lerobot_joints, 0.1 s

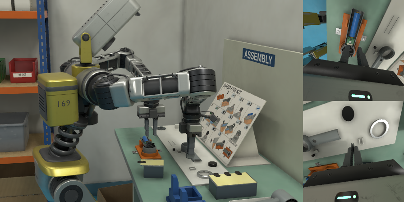R joints 105 44 -120 114 -88 67 -98, 394 -177 73, 0 0 -100, -26 -97 0, 7. L joints 99 22 -108 118 -89 73 -10, 331 40 91, 0 0 -100, 97 -23 0, 23. Torso joints 368. Base. Camera -391 -1391 604, 44 87 -23, 89 -45 1
{"right_j1.pos": 105.1, "right_j2.pos": 43.7, "right_j3.pos": -120.4, "right_j4.pos": 114.1, "right_j5.pos": -87.6, "right_j6.pos": 67.4, "right_j7.pos": -98.0, "right_grip.pos": 6, "left_j1.pos": 99.4, "left_j2.pos": 22.3, "left_j3.pos": -107.8, "left_j4.pos": 117.6, "left_j5.pos": -88.7, "left_j6.pos": 73.3, "left_j7.pos": -9.6, "left_grip.pos": 21, "t1.pos": 367.5, "forward.pos": 0.0, "left.pos": 0.0, "turn_left.pos": 0.0}

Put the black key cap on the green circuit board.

{"right_j1.pos": 105.1, "right_j2.pos": 43.8, "right_j3.pos": -120.4, "right_j4.pos": 114.1, "right_j5.pos": -87.6, "right_j6.pos": 67.4, "right_j7.pos": -98.0, "right_grip.pos": 0, "left_j1.pos": 99.0, "left_j2.pos": 19.7, "left_j3.pos": -106.6, "left_j4.pos": 108.0, "left_j5.pos": -85.9, "left_j6.pos": 74.5, "left_j7.pos": -5.4, "left_grip.pos": 21, "t1.pos": 367.4, "forward.pos": 0.1, "left.pos": 0.0, "turn_left.pos": 0.0}
